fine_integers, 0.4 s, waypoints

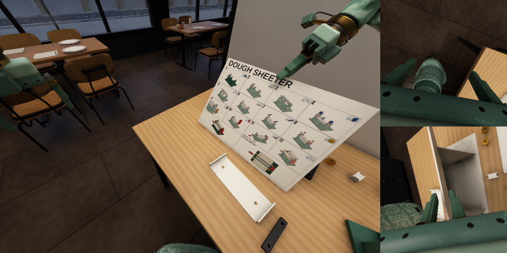R 599 -248 264, -8 56 -82, 61 -62 -49, 23. L 411 410 226, -1 0 -100, 77 -64 0, 110. Base. Head 5 47. Camera 194 7 444, 68 6 -73, 8 -100 0
59855,-24818,26422,-23971,-8562,-1590,2347,41060,41029,22628,-28416,-13370,88,11000,0,0,0,811,8153

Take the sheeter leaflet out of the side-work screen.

59769,-24280,25774,-23894,-8589,-1708,2347,41051,41017,22642,-28416,-13368,82,11000,6,9,-1,810,8153
